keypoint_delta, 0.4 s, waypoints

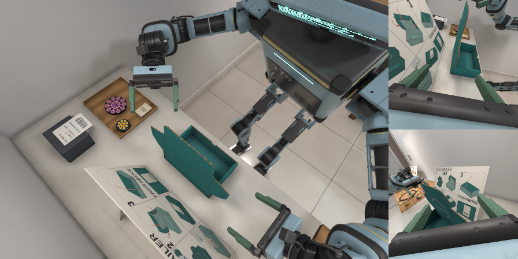R -83 547 382, 8 25 -96, -100 3 -7, 110. L 173 628 111, -63 50 60, 69 0 73, 110. Base. Camera 811, 5 87 50, 100 -6 0

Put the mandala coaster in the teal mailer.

R444540538435575498447594591 L500501500 B500500500
